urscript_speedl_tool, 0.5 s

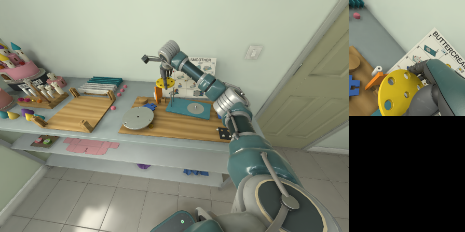R -58 356 625, -1 100 3, -19 -3 98, 96, tips 15 -17 121, 21 107 124, 4 106 126, -13 101 122, -28 97 106. Base. Head -29 46. Camera 553, 0 72 69, 100 0 0

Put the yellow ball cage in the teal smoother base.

speedl(in_tool([-0.223, -0.089, 0.057, 0.00, 0.01, 0.35]), a=5)
rq_move(6)
set_thumb([0.000, 0.000, 0.000])
set_index([-0.003, 0.000, 0.000])
set_middle([0.000, 0.000, 0.000])
set_ring([0.001, 0.002, -0.001])
set_little([0.000, 0.000, 0.000])
set_base([0.000, 0.000, 0.000])
set_head([0.00, 0.00])
